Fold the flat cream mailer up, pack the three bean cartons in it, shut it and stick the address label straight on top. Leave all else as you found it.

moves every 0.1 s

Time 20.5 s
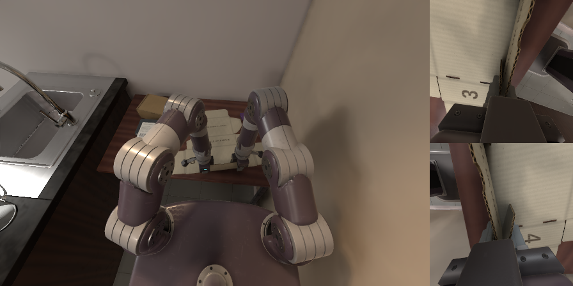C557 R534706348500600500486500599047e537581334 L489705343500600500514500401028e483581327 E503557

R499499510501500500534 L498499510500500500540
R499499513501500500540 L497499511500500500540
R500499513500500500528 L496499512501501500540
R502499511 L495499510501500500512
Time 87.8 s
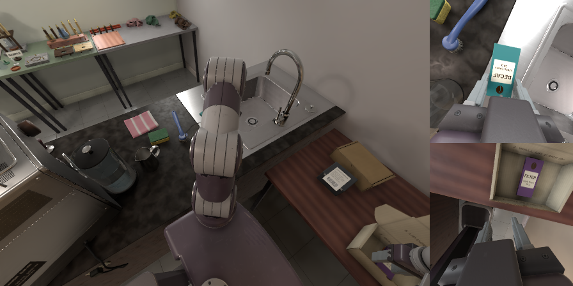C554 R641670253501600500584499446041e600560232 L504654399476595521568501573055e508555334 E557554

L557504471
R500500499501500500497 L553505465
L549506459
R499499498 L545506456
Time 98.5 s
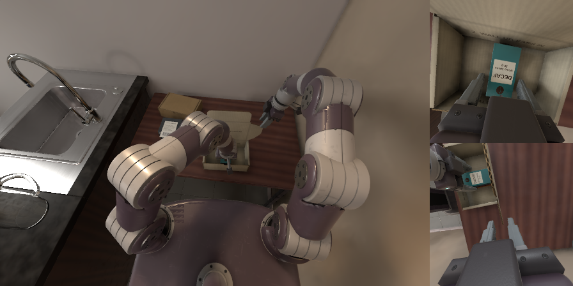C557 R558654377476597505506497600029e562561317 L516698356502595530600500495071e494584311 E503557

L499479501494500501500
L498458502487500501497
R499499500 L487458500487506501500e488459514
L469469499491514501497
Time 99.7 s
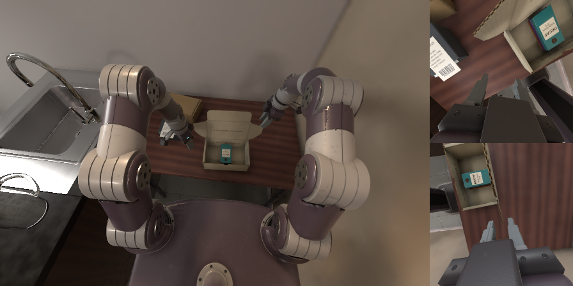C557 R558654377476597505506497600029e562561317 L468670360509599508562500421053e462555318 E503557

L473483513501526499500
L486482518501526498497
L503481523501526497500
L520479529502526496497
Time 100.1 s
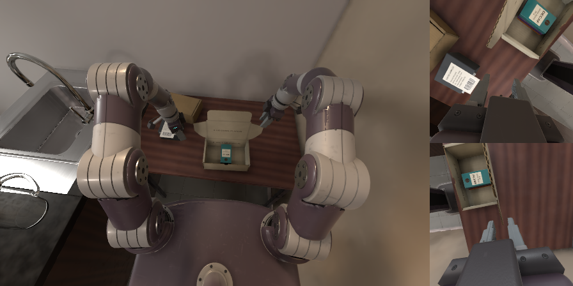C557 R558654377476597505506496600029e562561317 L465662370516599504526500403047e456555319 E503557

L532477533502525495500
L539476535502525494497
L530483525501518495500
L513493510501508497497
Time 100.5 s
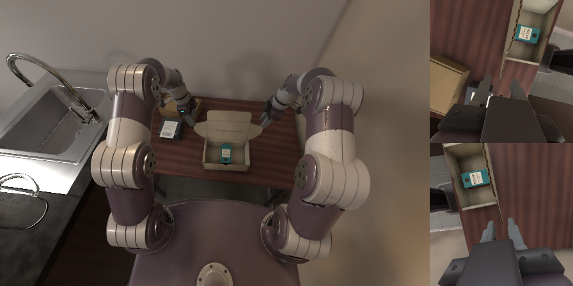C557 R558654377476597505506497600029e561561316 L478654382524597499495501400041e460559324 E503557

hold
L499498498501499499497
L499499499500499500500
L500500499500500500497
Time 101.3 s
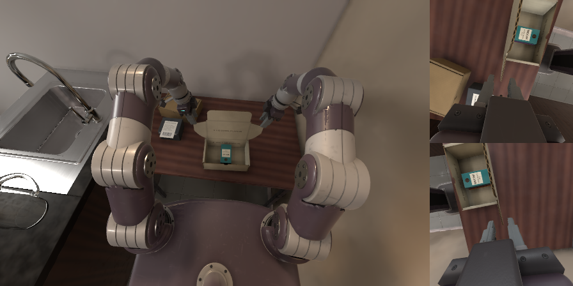C557 R558654377476597505506496600029e562561317 L478654382525597500494501400029e461560325 E503557

R495511498498499500500 L504510496499499500500
R491521498496498500500 L508520495497498501500
R491526499497499500500 L508526496
R493525499498500500500 L507526497
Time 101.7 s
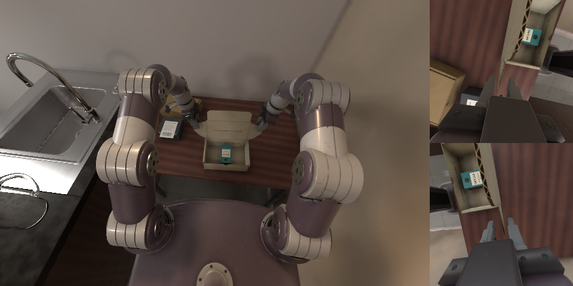C557 R554663377476597500504501600029e561566320 L481663381524597497496498400029e462564327 E503557

R495516498 L504517498
R497508498500500500471 L502507498501500500470
R499502498501500500500 L501502498
hold
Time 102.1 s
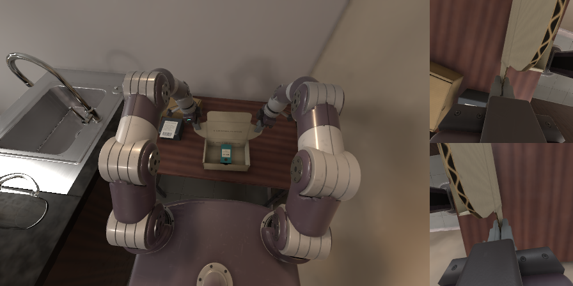C557 R553667377476597500504501600006e560569323 L482667381524597498496499400006e463566329 E503557

hold
R500499499500503500500 L499499498500498500500
R499499495500513500500 L500499494500487500500
R499499491501523500500 L500499490500476500500
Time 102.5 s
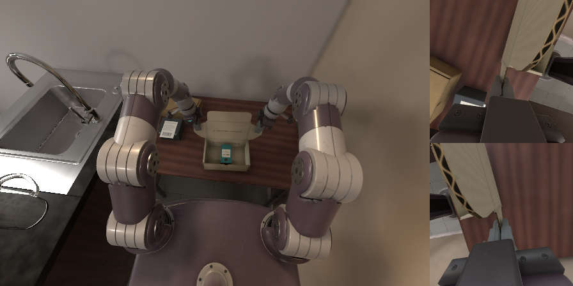C557 R553667375476597504518501598006e560568321 L482667379524597501510499401006e463565328 E503557

R498499488501527500500 L501499488500473500500
R497499489500527500500 L502499489500473500500
R496498490499527500500 L503499490500472500500
R495499490499527500500 L504499490500472500500
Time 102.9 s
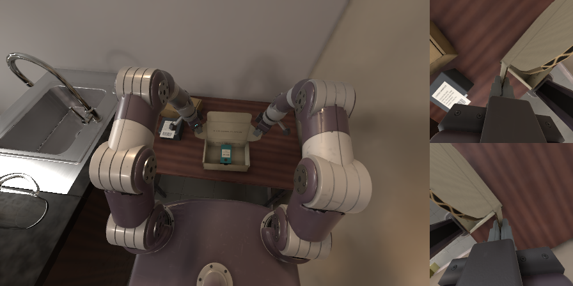C557 R552667371480597513557500582006e558562316 L483667375521597511550499414006e465560323 E503557

R494499491500528500500 L505499490500472500500
R493498491500528500500 L506499491500472500500
R492498492500527500500 L507499492500472499500
R491499493500527501500 L508499492500472499500
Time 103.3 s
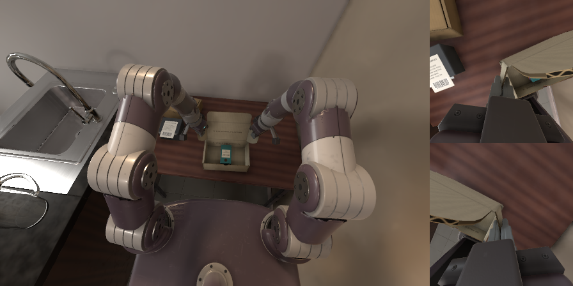C557 R549667368487597520583499556006e554558312 L486667372515597519579500439006e469556319 E503557

R491499494500527501500 L509499493500472499500
R490499495500526501500 L510499494500473499500
R490499495502524501500 L509500494501477498500
R490500495503520502500 L509501494503481496500
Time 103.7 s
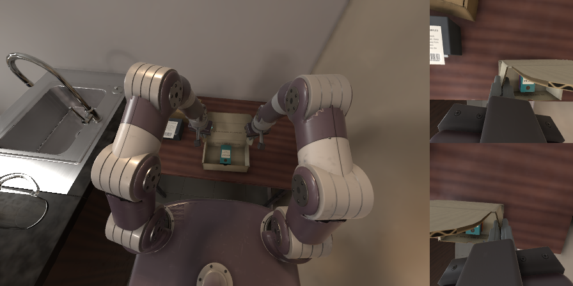C557 R545667366497597526599499515006e550555311 L490667369506597525598499478006e473555317 E503557

R491500495504517503500 L508501493503484494500
R491501494505516503500 L508502492504486493500
R492502493507514505500 L507504491505488491500
R492503492509511507500 L506506489507490489500
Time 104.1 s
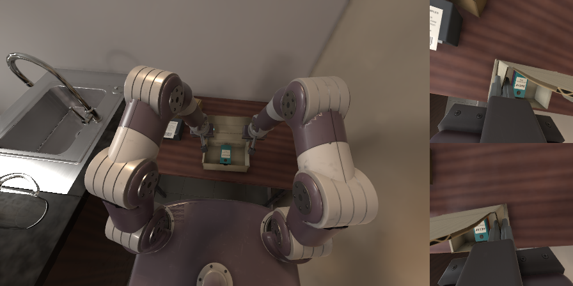C557 R542668364498594535600505493007e547555308 L492668367511593534599490496007e474555314 E503557

R494505491510509507500 L506507487508491489500
R494507491510509506500 L508509485509492490500
R493509490511508506500 L506511486510496492500
R493509489513505506500 L504512488511496493500
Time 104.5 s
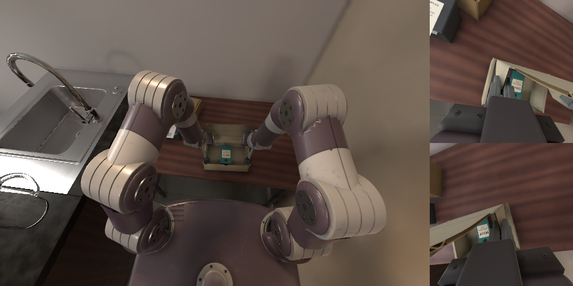C557 R541671361497585552598512484007e546557306 L493671363516584551598481502009e476556313 E503557

R493509489514504505500 L502513489512495495500
R494510490516503502500 L501513490514495499500
R497511491516502499500 L500513492514496501500
R499511492515501496500 L501511493514497502500
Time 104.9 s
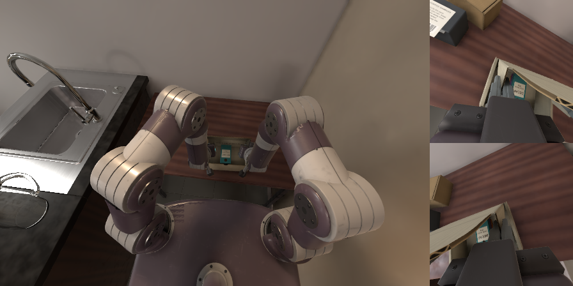C557 R540676357502570571597515482007e542565307 L493676360508570571598483506007e485565313 E503557

R499509494513501495500 L500509494512497503500
R499504496 L500504496506499501500
hold
hold
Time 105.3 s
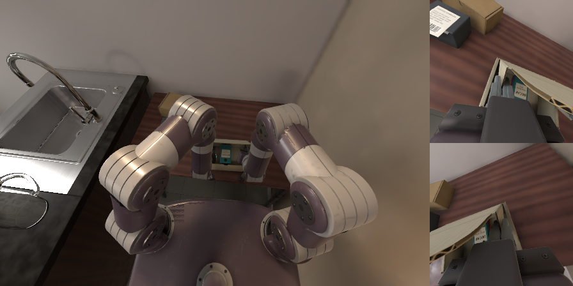C557 R540678355505564577597514482006e538572308 L493678358505564576598484507006e490572313 E503557

L501500500500501501500
hold
R499499500
R500499500501496497525
R504499499501490491500 L501499499
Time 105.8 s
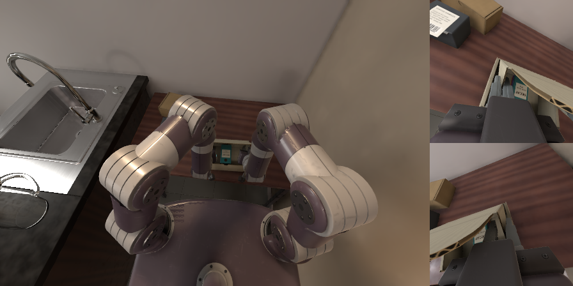C557 R541678356504563577598511486031e539572308 L494678358505565576599484506006e490572313 E503557

R506495493500488488500
R504485480499492493500
R501478471496497499494
R499480471487498502500
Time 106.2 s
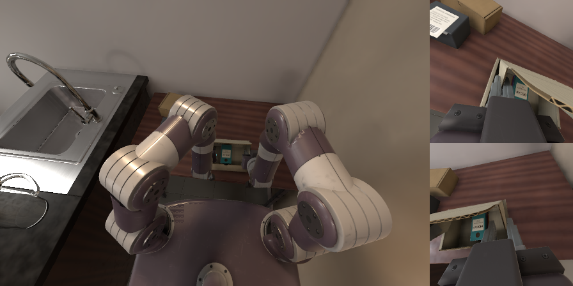C557 R542671346500567574600503496025e541566304 L494678358505564576599485506006e491572313 E503557

R497485474479497504491
R494487477474497504500
R490489481472497503495
R485492486473499502500
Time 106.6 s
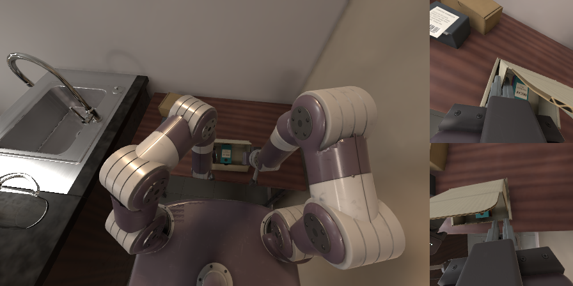C557 R539666337494590543600507499012e546549294 L493678358505565576599485506006e490572313 E503557

R482493489476501500500
R485494493484500500500
R491497497493500501500
hold
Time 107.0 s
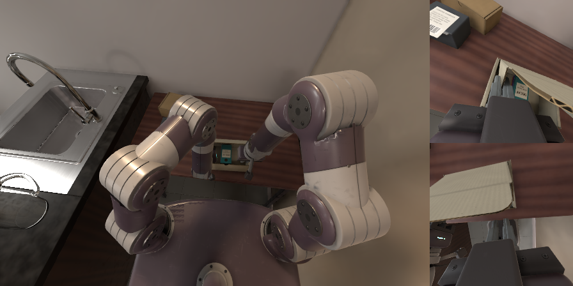C557 R534664335494597525600507497012e543544296 L494678358505565576599485506006e491572313 E503557

R499499499
hold
hold
R498499500498500499488
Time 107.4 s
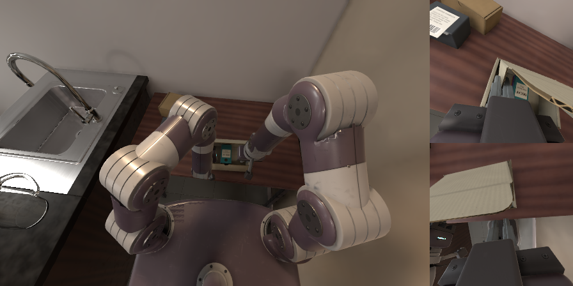C557 R534664335494597525600507497011e543544296 L493678358505565576599485506006e491572313 E503557

R490498500494500499500
R481499499490500500500
R480499499488500498500
R476498503488501496500
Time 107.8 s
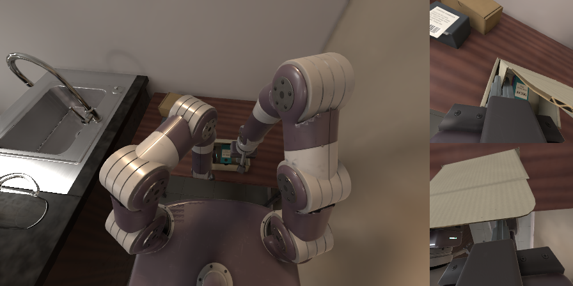C557 R527664335497599510600503496000e538542303 L493678358505565576599485506006e491572313 E503557

R467500510489501496500
R469502510492500498500
R484501505496500500500
hold
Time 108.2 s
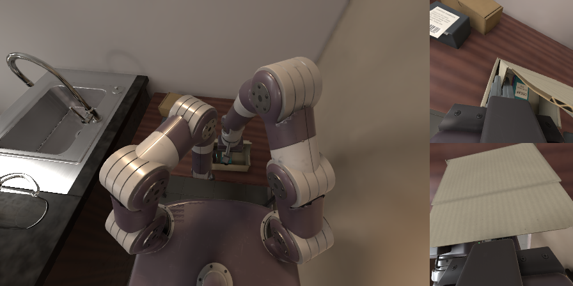C557 R517664338501600500600499495000e531547307 L494678358505565576599485506006e491572313 E503557

hold
hold
hold
hold
R500499500
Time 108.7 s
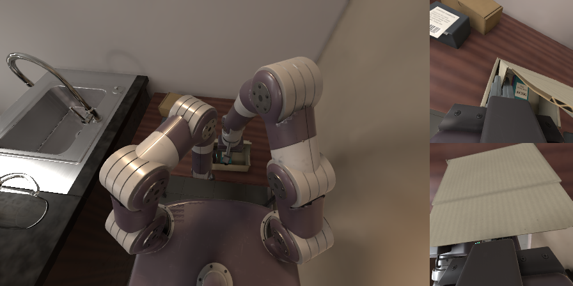C557 R517664338500600500600500495000e531547307 L494678358505565576599485506006e491572313 E503557

hold
hold
R500500499
hold
R500501500
